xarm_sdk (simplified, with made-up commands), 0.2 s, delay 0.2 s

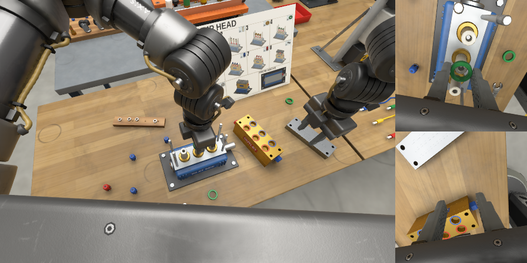R 398 -311 141, 0 0 -100, -92 -39 0, 44. L 352 13 139, 0 0 -100, -92 -39 0, 31. Base. Head 3 60. Camera 117 3 620, 50 2 -87, 5 -100 0
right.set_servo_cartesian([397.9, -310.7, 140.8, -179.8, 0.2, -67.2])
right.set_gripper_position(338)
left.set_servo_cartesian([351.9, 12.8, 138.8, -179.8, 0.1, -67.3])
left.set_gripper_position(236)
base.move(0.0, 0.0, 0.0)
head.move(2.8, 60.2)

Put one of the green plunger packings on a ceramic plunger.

right.set_servo_cartesian([397.9, -310.6, 140.8, -179.8, 0.2, -67.2])
left.set_servo_cartesian([352.0, 12.7, 127.4, -179.7, 0.1, -67.3])
left.set_gripper_position(3)
base.move(-0.1, 0.0, 0.0)
